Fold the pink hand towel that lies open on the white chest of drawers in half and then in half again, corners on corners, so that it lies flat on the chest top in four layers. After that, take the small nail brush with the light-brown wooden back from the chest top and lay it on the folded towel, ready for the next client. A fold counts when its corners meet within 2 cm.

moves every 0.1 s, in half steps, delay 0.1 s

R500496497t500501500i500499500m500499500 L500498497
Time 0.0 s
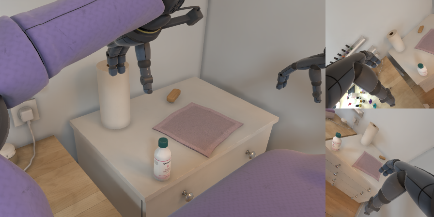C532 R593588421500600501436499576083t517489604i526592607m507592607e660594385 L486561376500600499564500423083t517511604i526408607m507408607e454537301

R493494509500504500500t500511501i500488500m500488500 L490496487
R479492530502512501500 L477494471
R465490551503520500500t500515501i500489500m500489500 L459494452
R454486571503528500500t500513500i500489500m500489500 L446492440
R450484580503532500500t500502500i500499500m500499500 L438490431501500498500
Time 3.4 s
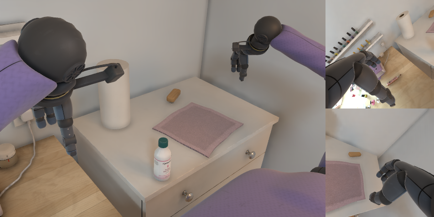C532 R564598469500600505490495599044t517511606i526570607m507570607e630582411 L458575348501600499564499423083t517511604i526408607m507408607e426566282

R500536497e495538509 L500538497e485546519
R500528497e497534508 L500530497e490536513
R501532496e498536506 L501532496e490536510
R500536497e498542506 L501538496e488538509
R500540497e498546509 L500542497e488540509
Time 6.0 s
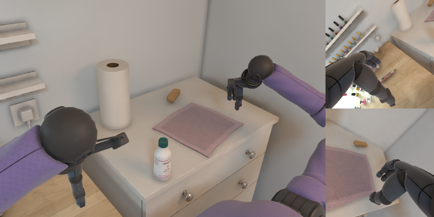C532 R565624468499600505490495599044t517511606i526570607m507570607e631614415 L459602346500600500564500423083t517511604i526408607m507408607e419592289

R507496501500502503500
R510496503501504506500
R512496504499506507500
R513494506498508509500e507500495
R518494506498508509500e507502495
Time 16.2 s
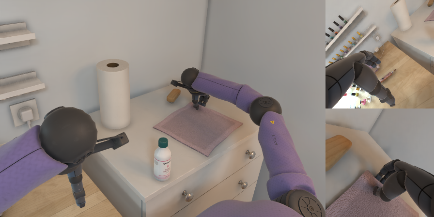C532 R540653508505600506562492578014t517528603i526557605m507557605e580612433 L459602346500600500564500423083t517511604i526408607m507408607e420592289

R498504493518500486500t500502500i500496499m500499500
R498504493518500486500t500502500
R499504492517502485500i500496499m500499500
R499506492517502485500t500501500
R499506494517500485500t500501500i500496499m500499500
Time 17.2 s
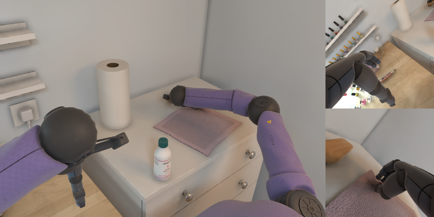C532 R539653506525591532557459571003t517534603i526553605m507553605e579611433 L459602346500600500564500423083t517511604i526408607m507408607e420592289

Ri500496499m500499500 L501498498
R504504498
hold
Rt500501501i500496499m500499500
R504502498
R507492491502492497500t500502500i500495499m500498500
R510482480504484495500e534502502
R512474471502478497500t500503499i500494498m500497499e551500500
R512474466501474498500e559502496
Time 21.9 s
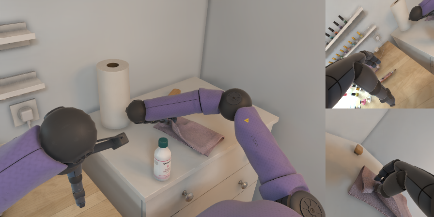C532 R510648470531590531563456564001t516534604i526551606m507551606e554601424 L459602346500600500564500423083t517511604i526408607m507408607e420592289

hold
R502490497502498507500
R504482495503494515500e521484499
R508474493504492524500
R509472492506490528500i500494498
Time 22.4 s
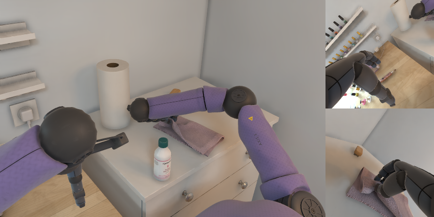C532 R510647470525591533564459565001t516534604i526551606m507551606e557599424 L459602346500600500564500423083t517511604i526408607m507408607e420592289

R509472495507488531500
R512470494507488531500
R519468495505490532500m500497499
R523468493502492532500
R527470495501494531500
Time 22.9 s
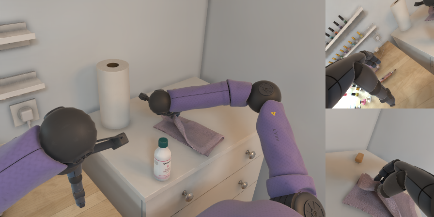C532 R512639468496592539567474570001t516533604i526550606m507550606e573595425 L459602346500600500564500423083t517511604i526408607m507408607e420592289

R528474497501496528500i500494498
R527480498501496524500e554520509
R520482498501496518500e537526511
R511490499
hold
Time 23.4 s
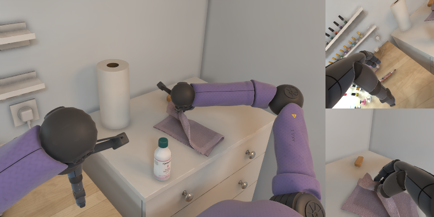C532 R518633468472587539568489573001t516533605i526550606m507550606e590598427 L459602346500600500564500424083t517511604i526408607m507408607e419592289

hold
hold
hold
hold
R501498498
R503498500
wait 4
R504498501504506495500
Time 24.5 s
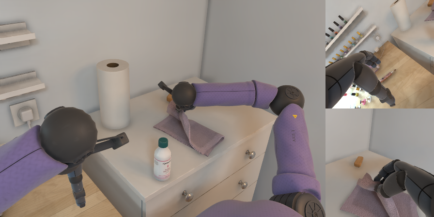C532 R519633468471587539568490573001t516533605i526549606m507549606e591599427 L459602346500600500564500423083t517511604i526408607m507408607e420592289

R509498505509512489500
R515498510511516483500
R520498510513518480500
R520500510514520478500
R517500511514520478500
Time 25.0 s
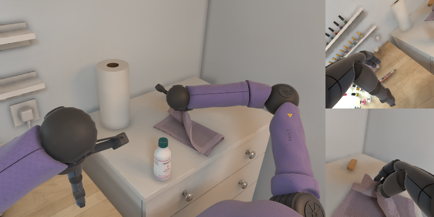C532 R521633470483587546573479565001t516533605i526550606m507550606e586598427 L459602346500600500564500423083t517511604i526408607m507408607e420592289

R515500510511516483500
R513500506507512488500
R507498501503506492500
Rm500497499
hold
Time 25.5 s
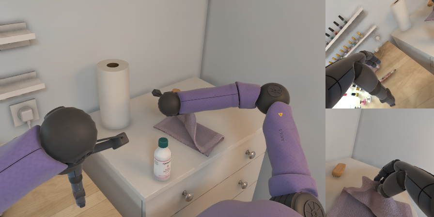C532 R526634473504583556577462552001t516533604i526550606m507550606e580597427 L459602346500600500564500423083t517511604i526408607m507408607e420592289

hold
hold
R493504499493498499500t502507498e487496497
R484512500484496495500
R475518496475494493500
R471522495472492493500
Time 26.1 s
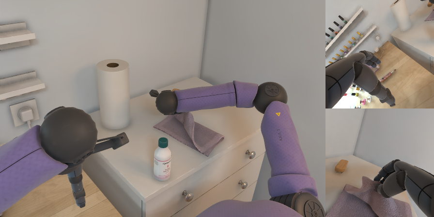C532 R524636473506587549574464556001t516533605i526550606m507550606e578597427 L459602346500600500564500423083t517511604i526408607m507408607e420592289

R472518493478494493500
R477514494483496492500
R476514491492496491500
R475516490499498492500
R473516486503500490500
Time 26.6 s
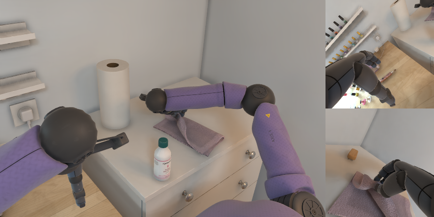C532 R516642471511593535569468565001t516533605i526550606m507550606e571599427 L459602346500600500564500423083t517511604i526408607m507408607e420592289

R473514486503500490500
R473516486503498490500
R473514486503498490500
R474514485503500490500
R476512486503500490500e454510487
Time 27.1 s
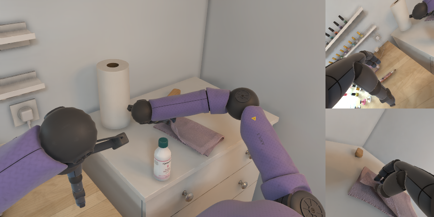C532 R509647468520591537565460564001t517533605i526550606m507550606e560601426 L459602346500600500564500423083t517511604i526408607m507408607e420592289

R485508490
hold
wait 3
Rt501501500i500499499m500502500
Rt500489501i500509500m500511500
Rt500481501i500516500m500516500
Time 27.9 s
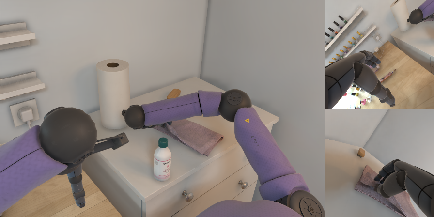C532 R506649467523590538564457564001t517533605i526550606m507550606e554602425 L459602346500600500564500423083t517511604i526408607m507408607e420592289

Rt500481500i500516500m500516500
Rt500487500i500510500m500510500
Ri500504500m500504500
Rt500498500
hold
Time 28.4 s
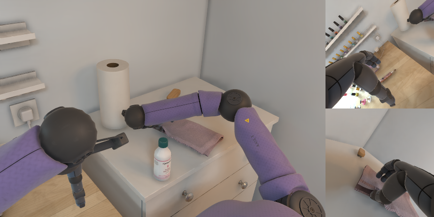C532 R506648467523590538564457564038t517514606i526567607m507567607e554602425 L459602346500600500564500423083t517511604i526408607m507408607e420592289

hold
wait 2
R498474493t500497500i500503500m500503500
R493452489
R492444491498496499500
R493452499498490499500
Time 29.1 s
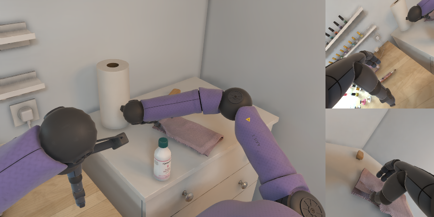C532 R505644466523590538564457564042t516512605i526569607m507569607e554600423 L459602346500600500564500424083t517511604i526408607m507408607e420592289

R495470503497480498500
R499486504494472498500
R502492504491466498500e535490507
R503492505490464497500e538490507
R503492505491464495500e535494507
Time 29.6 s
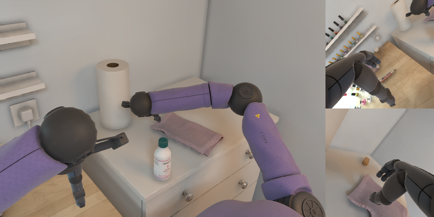C532 R503637467517591538548459577044t516510605i526570606m507570606e560596423 L459602346500600500564500423083t517511604i526408607m507408607e420592289

R502494507492464497500e538500510
R501494508491464498500
R502494507491464498500
R502494507491464498500e542524521
R501496508490462497500
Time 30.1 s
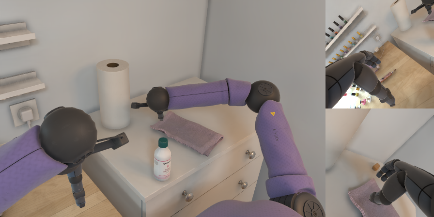C532 R503636469507594534515466593044t516510605i526570606m507570606e572595425 L459602346500600500564500423083t517511604i526408607m507408607e420592289

R501498511490462497500e540534521
R503496510492464497500e536534518
R503496510492464497500
R503496510491464498500
R503498510491464498500
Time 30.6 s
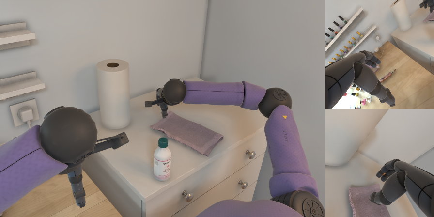C532 R503635472499596527480473594044t516510605i526570606m507570606e584602430 L459602346500600500564500423083t517511604i526408607m507408607e420592289

R503498510491464498500
R501498508491464498500
R501498508490464497500
R499498507491464495500
R501500506492464497500e506508502
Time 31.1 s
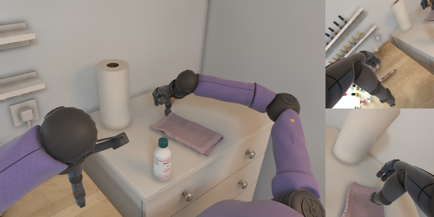C532 R503636474494598517449482584044t516510605i526570606m507570606e592607431 L459602346500600500564500423083t517511604i526408607m507408607e420592289

R501502506491464498500
R502500507491464498500
R501506508494468498500
R500512510496476499500
R499528507497486498500
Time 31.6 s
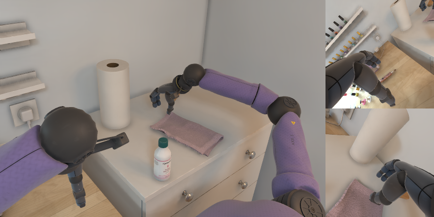C532 R503637476492599508425489565044t516510605i526570606m507570606e593611432 L459602346500600500564500423083t517511604i526408607m507408607e420592289

R502538504
R502526501500500500500
hold
hold
hold
hold
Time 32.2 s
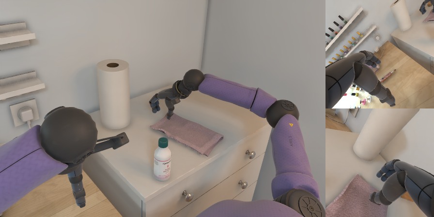C532 R503643478492600506423490563044t516510605i526570606m507570606e594614433 L459602346500600500564500423083t517511604i526408607m507408607e420592289

R515494481498500499500t500506500i500495500m500495500
R531492463497500495500
R548488446495500493500i500495500m500495500e541496489 Le499504504
R556486435493500492500t500501500i500499500m500499500e550494486
R564488428492500494500t501505499i500497499m500498499
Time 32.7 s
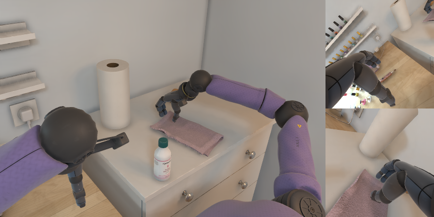C532 R510642469496600504422495563034t516516606i526565607m507565607e600614432 L459602346500600500564500424083t517511604i526408607m507408607e420592289

R565488427492498494500t500501500i500499500m500499500
R564494425t500504500i500496500m500498500
R564496425t500501500i500499500m500500501
R564498428498500499500t500505500i500496500m500498500
R560498433t500499500i500500501m500500501e549538483
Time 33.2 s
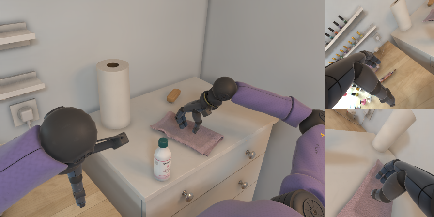C532 R528641450500600500422500563029t517519605i526563606m507563606e617617426 L459602346500600500564500423083t517511604i526408607m507408607e419592289

R546498445i500501500m500501500
R534500460i500501500m500501500
R517496478
hold
R500498497
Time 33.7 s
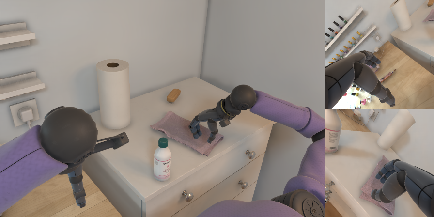C532 R537641439500600500422500563030t517518605i526563607m507563607e626624421 L459602346500600500564500423083t517511604i526408607m507408607e419592289

hold
R501498498
hold
R501506496
R502522494502500501500
R503532492503500502500
R502534491503500505500
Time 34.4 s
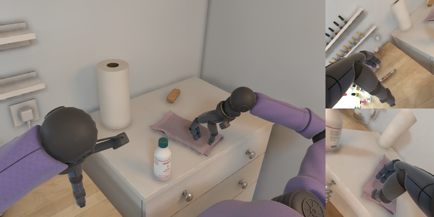C532 R537644439500600500422500563030t517518605i526563607m507563607e627625421 L459602346500600500564500423083t517511604i526408607m507408607e419592289

R502526491
hold
R500500497
hold
hold
R501498498
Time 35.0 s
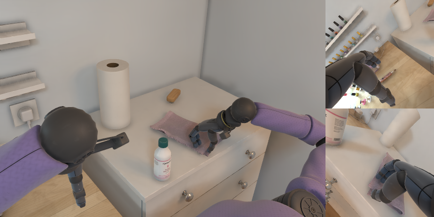C532 R538650438498600501422497563030t517518605i526563607m507563607e630628419 L459602346500600500564500423083t517511604i526408607m507408607e419592289

hold
R501500498
hold
R500500497
R500500497
R501502498t500502500i500498500m500499500
Rt501506499i500495499m500498499
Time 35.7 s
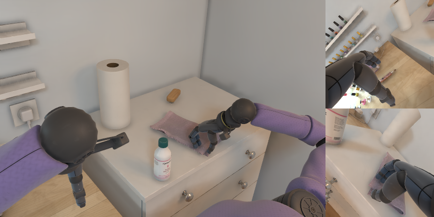C532 R537651438498600501422497563030t517518605i526563607m507563607e630628419 L459602346500600500564500423083t517511604i526408607m507408607e419592289

R498500499t500502500i500498500m500499500
R498500499t500505499i500496499m500498499
Rt500507499i500494499m500497500
Rt501508499
R501500498i500495499m500498500
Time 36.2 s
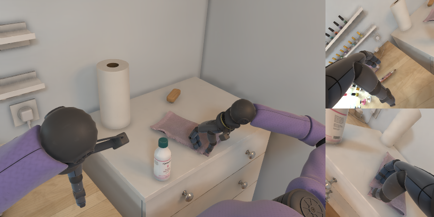C532 R537651438498600502422497563021t517523605i526560606m507560606e630629419 L459602346500600500564500423083t517511604i526408607m507408607e419592289

Rt500502500m500499500
Ri500498500
Rt499498500i500499500
R501500496t500498501
Rt500497501
Ri500500501m500501501
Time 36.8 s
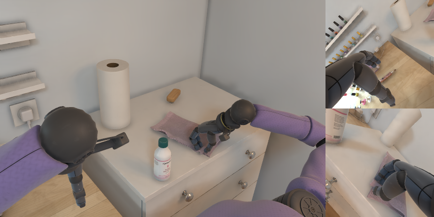C532 R537652438498600502422497563014t517527605i526557606m507557606e630629419 L459602346500600500564500423083t517511604i526408607m507408607e419592289

hold
R501500498
R500500500t500498500i500501500
Ri500500501m500500501
R498500499
Rt500501500i500499500m500501500
R497500500t500506499i500497499m500499500
Rt500510498i500495498m500498499
hold
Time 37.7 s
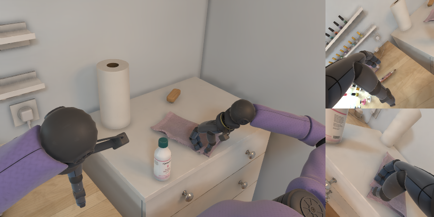C532 R537652438498600502422497563014t517525605i526555606m507555606e630628420 L459602346500600500564500423083t517511604i526408607m507408607e419592289

Rt500507499i500495499m500499500
Ri500496499m500499500
R500498500t500504499i500496499m500499500
Ri500496499m500499500
R498500499t500504499i500495499m500499500
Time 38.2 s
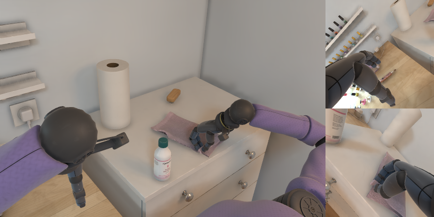C532 R537652438498600502422497563004t517533604i526552605m507552605e629628420 L459602346500600500564500423083t517511604i526408607m507408607e419592289

R498500499m500499500
Rm500499500
Rt501505499m500499500
hold
Ri500495499
Rm500498500
Rt500506498
hold
Ri500495498
Rm500498499
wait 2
R502494497
R504490495
R507488495
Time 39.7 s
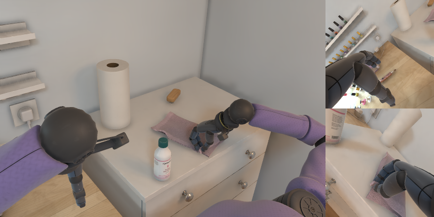C532 R537651438498600502422497562001t517533604i526550606m507550606e629628420 L459602346500600500564500423083t517511604i526408607m507408607e419592289

R508490493
R507494495
R505498497
R504498498t500500499i500500499m500503501
Rt500489501i500510501m500511501
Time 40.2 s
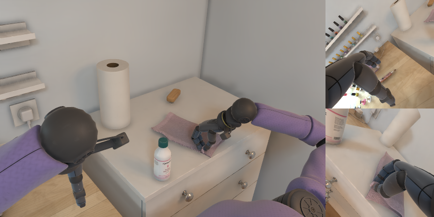C532 R538650438498600501422497563001t517533604i526550606m507550606e630629419 L459602346500600500564500423083t517511604i526408607m507408607e419592289

Rt500481501i500516501m500516501
Rt500482502i500515501m500515501
Rt500488500i500509500m500509500
hold
Rt500498500
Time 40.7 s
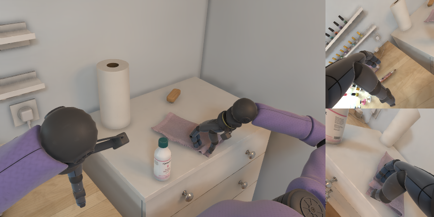C532 R538650438498600501422497563032t517517606i526565607m507565607e630629419 L459602346500600500564500423083t517511604i526408607m507408607e419592289

hold
hold
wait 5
R504476495t500497500i500503500m500503500
R504454495
R496444505502500501500
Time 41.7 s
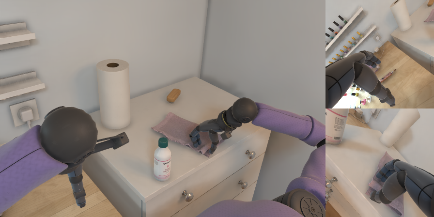C532 R539649438498600501422497563038t517513606i526567606m507567606e630628419 L459602347500600500564500423083t517511604i526408607m507408607e419592289

R482448519
R462462539502500501500
R446476556503500502500
R437486567505500504500
R436490569e435476528
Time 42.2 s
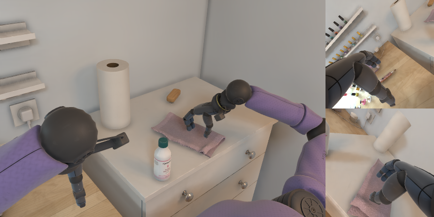C532 R531638446496600503422495562043t517511606i526570606m507570606e622622424 L459602346500600500564500423083t517511604i526408607m507408607e419592289

R434490568503500502500e435474525
R434488568505502504500e430478524
R436490569505502504500e427484522
R438494566e427490519
R447506555503500502500e438496515
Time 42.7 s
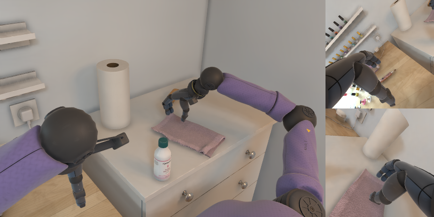C532 R513636465494600505422492563043t517511606i526570606m507570606e604616431 L459602346500600500564500424083t517511604i526408607m507408607e419592289

R459520542503500502500
R477532525
R490536510
R497522500
R501506498502500501500
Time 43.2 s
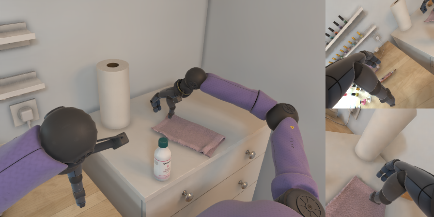C532 R504641475493600506422491562043t517511606i526570606m507570606e595618434 L459602346500600500564500423083t517511604i526408607m507408607e420592289

hold
hold
R517494478500500497500
R536492457498500496500
R554488441497500498500
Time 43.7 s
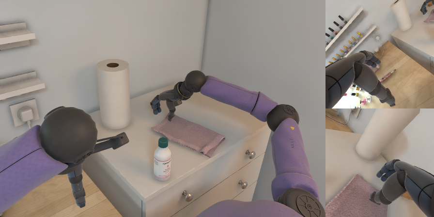C532 R505643474493600506422491562043t517511606i526570606m507570606e596618434 L459602346500600500564500423083t517511604i526408607m507408607e420592289

R564486428495500496500e562500483
R570486420494500495500
R571486419493500492500
R569490422493500492500
R568490424494500495500
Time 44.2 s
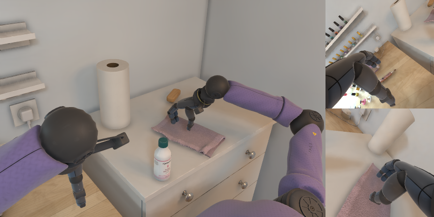C532 R522641455497600503422496563043t517511606i526570606m507570606e613620428 L459602346500600500564500423083t517511604i526408607m507408607e420592289

R567496428
R563504433
R558508439498498499500
R551512448
R533522465
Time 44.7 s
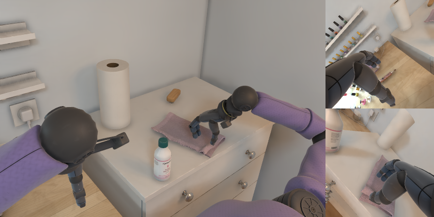C532 R539642437500600501422499563043t517511606i526570606m507570606e628626420 L459602346500600500564500423083t517511604i526408607m507408607e419592289

R516532482
R507530491
R505522494
R504516495
R505514497
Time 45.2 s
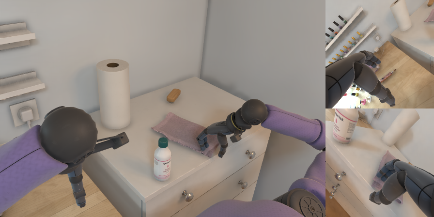C532 R544649432500600500422500562043t517511606i526570606m507570606e634631416 L459602346500600500564500423083t517511604i526408607m507408607e419592289

hold
hold
R500486497
R500474497
R494464501
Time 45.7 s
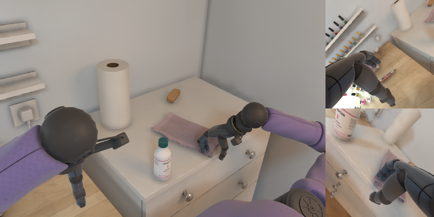C532 R545650431500600500422500562044t517511606i526570606m507570606e635631415 L459602346500600500564500423083t517511604i526408607m507408607e419592289

R491458505
R484462510
R482472514
R488484509
hold
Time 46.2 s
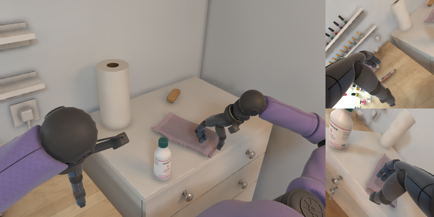C532 R542642434500600500422500562044t517511606i526570606m507570606e630627419 L459602346500600500564500423083t517511604i526408607m507408607e419592289

R500496497
hold
R498496499
R487496513e487486507 Le499504502
R471492531502500501500
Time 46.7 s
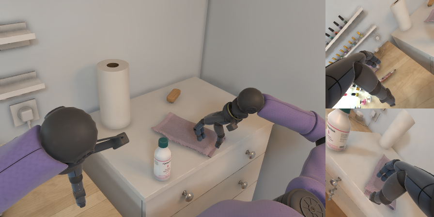C532 R541641435500600500422500562044t517511606i526570606m507570606e629627420 L459602346500600500564500423083t517511604i526408607m507408607e419592289

R453488547503500502500
R441488558505500504500
R437488565505498504500
R435486566505498504500
R432484566503500505500
